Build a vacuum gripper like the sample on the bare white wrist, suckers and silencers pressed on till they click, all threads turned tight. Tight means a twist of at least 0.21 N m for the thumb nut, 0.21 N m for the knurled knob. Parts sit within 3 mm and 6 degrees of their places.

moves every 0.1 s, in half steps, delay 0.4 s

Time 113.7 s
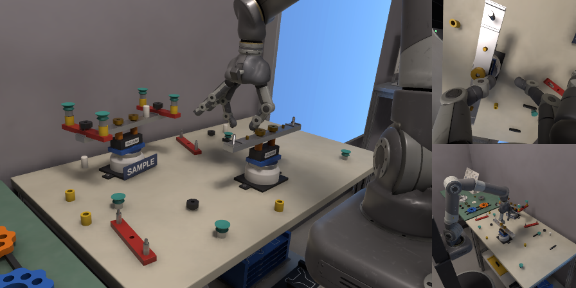C520 R525566478500600500412500548036t500472674i530625657m500531678r470625657e584458409

R513502472t500488502
R508504469t500488502
R502504466t500488502
R493502467
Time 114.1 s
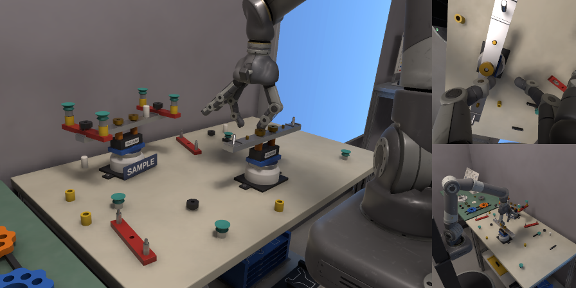C520 R530565477500600500412500547036t500472675i530625657m500531678r470625657e584457404

R488500477t500500501
R486500483t500505500
R481500486t500507499
R477500491
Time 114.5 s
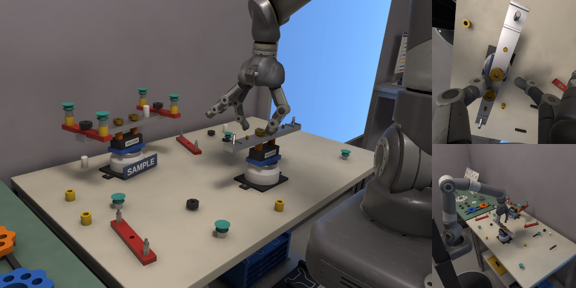C520 R531566471500600500412500547048t500460676i530625657m500531678r470625657e583456397

R476500499t500505499
R475500506t500505499
R477500512t500506499
R479498519t500507499
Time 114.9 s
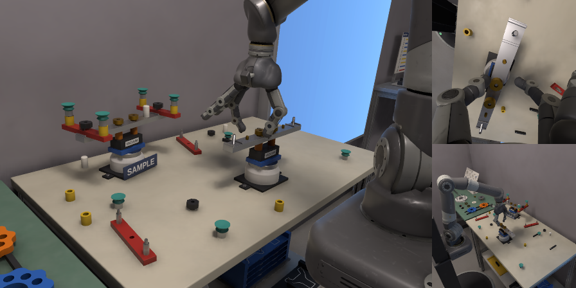C520 R527566467500600500412500548046t500462677i530625657m500531678r470625657e583456397

R481490515t500510498
R492482505t500509498
R510486489
R526494481t500499500
